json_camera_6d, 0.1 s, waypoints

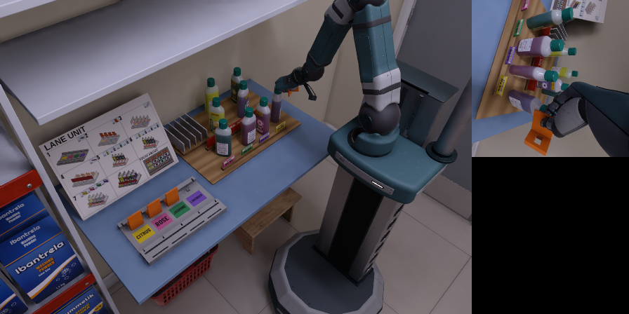R 211 -273 1573, 27 3 96, -96 3 27, 0, tips 16 38 123, 21 52 124, 3 51 124. Base. Camera 2022, 1 -69 -72
{"arm": {"position": [0.211, -0.273, 1.573], "rotation": [0.017, 0.999, -0.038, -0.963, 0.027, 0.268], "gripper": 0.000, "thumb": [0.016, 0.038, 0.123], "index": [0.021, 0.052, 0.124], "middle": [0.003, 0.051, 0.124]}, "base": [0.000, 0.000, 0.000]}

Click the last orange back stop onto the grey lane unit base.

{"arm": {"position": [0.153, -0.159, 1.496], "rotation": [0.872, 0.458, -0.172, -0.463, 0.886, 0.014], "gripper": 0.000, "thumb": [0.021, 0.076, 0.100], "index": [0.019, 0.027, 0.109], "middle": [0.006, 0.036, 0.115]}, "base": [-0.001, 0.000, 0.000]}
